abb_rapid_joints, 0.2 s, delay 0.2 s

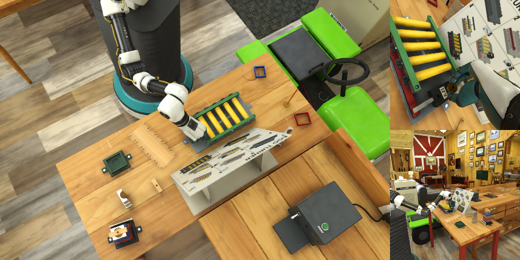R joints 47 33 82 38 -89 -13, 604 -438 66, -1 -1 -100, 99 16 -1, 20, tips 15 29 124, 24 64 125, 6 64 125, -10 42 56, -22 42 51. Torso joints 272. Base. Camera 816 -847 1315, -17 32 -93, 84 54 3
MoveAbsJ [47.2,33.0,81.6,37.7,-88.8,-12.9], vmax, fine, tool0;
g_MoveTo 20.0;
Set_thumb [15.4,29.0,124.0];
Set_index [24.0,63.8,125.0];
Set_middle [6.5,64.2,125.2];
Set_ring [-10.4,41.9,56.0];
Set_little [-22.1,42.3,50.8];
Set_torso [271.9];
Set_base [0.0,0.0,0.0];

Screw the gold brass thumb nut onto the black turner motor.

MoveAbsJ [44.8,30.5,84.7,27.8,-88.1,-0.2], vmax, fine, tool0;
g_MoveTo 5.0;
Set_thumb [16.1,40.7,120.6];
Set_index [22.7,57.0,123.0];
Set_middle [6.3,58.0,123.0];
Set_ring [-10.6,42.2,55.9];
Set_little [-21.7,42.3,50.7];
